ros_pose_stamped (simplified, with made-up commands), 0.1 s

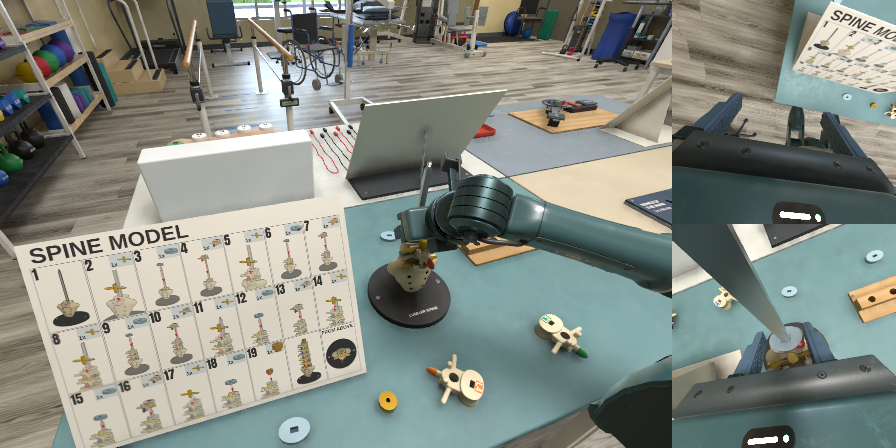R 492 -304 159, 68 -10 -73, -14 -99 0, 51. L 361 299 380, 0 0 -100, 0 -100 0, 110. Base. Head -18 38. Camera 111 -27 524, 75 -24 -62, -31 -95 0
right_pose: {position: {x: 0.4915, y: -0.3039, z: 0.1586}, orientation: {x: 0.927, y: -0.063, z: 0.368, w: 0.027}}
right_gripper: {position: 0.0514}
left_pose: {position: {x: 0.3611, y: 0.2985, z: 0.3800}, orientation: {x: -1.000, y: 0.000, z: 0.000, w: 0.000}}
left_gripper: {position: 0.1100}
base: {forward: 0.0000, left: 0.0000, turn_left: 0.000}
head: {pan: -0.316, tilt: 0.663}

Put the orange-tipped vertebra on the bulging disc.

right_pose: {position: {x: 0.4847, y: -0.3034, z: 0.1639}, orientation: {x: 0.927, y: -0.063, z: 0.368, w: 0.027}}
base: {forward: -0.0002, left: 0.0000, turn_left: 0.000}
